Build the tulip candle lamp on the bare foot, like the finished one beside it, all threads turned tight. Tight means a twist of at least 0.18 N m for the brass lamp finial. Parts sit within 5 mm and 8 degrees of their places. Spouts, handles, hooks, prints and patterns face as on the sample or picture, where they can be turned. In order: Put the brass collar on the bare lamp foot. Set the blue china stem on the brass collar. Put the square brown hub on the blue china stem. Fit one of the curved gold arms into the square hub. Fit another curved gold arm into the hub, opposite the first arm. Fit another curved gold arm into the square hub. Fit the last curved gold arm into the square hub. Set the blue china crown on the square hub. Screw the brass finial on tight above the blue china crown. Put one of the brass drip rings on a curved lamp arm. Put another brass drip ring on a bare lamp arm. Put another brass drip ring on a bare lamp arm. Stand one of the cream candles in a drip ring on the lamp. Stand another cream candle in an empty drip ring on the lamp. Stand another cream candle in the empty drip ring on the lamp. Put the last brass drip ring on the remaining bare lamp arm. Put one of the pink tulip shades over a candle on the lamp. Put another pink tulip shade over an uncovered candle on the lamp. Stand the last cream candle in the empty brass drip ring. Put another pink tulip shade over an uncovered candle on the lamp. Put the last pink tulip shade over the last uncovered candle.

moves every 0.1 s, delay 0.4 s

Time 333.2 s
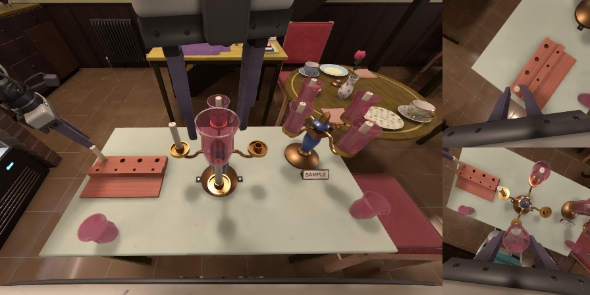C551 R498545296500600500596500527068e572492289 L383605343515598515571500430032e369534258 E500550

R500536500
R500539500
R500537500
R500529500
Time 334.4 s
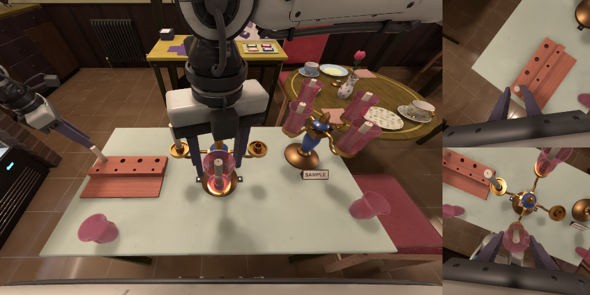C551 R498573296500600500596500527068e574502294 L383606343515598515571500430032e369534258 E500550

hold
hold
hold
hold
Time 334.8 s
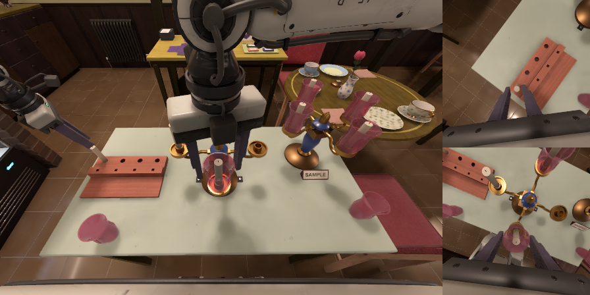C551 R498575296501600500596499527082e573503295 L383606343515598515571500430032e369534258 E500550

R500491500 L501509500
R500483500 L501519500
R500482500 L500527500
R500486500 L500529500
R500492500 L500524500e501503502
L500515500
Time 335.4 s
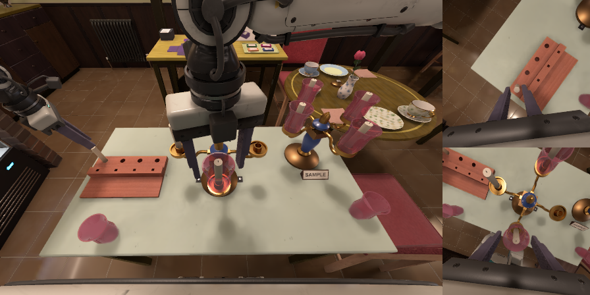C551 R498572296501600500596499527082e573503295 L383608343515598515571500430032e369534258 E500550

L500506501
R500500500
hold
L500500500500500500468
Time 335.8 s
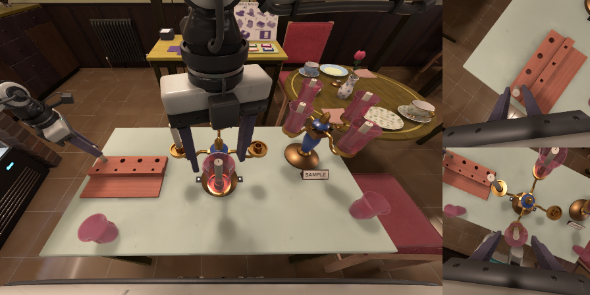C551 R498567296501600500596499527082e573500293 L383619343515598515571500430032e370537259 E500550

hold
hold
hold
hold
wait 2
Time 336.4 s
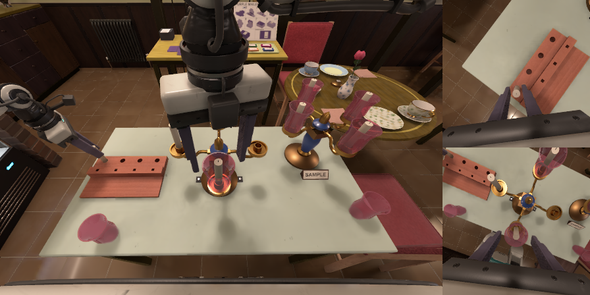C551 R498567296501600500596499527082e573500293 L383620343515598515571500430032e370537260 E500550

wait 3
R500492500 L500492500
R502483500501500501500 L501482500
R514478500 L503474499
R527478500501500500505 L507470499
R538488499502500500500 L519468498
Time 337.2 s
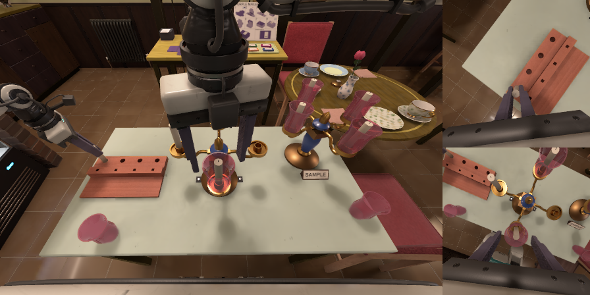C551 R498567296501600500596499527082e573500293 L383620343515598515571500430016e370537260 E500550

R544499499 L532467496
R548509500502500500500 L539466495
R549516500e547515482 L540465495
R548520499501500500500e546518479 L540465495
